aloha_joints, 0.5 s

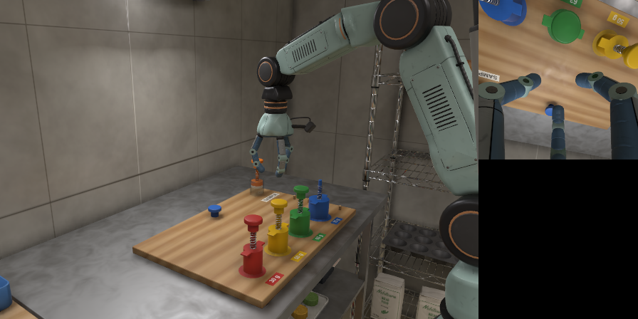R joints 10 10 92 2 68 -94, 455 -76 192, -1 0 -100, 10 99 0, 52, tips 0 -34 147, 29 17 147, -30 17 147. Torso joints 160. Base. Camera -92 721 477, 62 -74 -26, -76 -64 0
[0.171, 0.169, 1.608, 0.033, 1.185, -1.649, 0.36, 0.000, -0.034, 0.147, 0.029, 0.017, 0.147, -0.030, 0.017, 0.147, 0.160, 0.000, 0.000, 0.000]

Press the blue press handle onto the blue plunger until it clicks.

[0.077, 0.497, 1.156, 0.017, 1.300, -1.548, 0.36, 0.000, -0.033, 0.146, 0.030, 0.017, 0.147, -0.030, 0.017, 0.147, 0.160, 0.000, 0.000, 0.000]
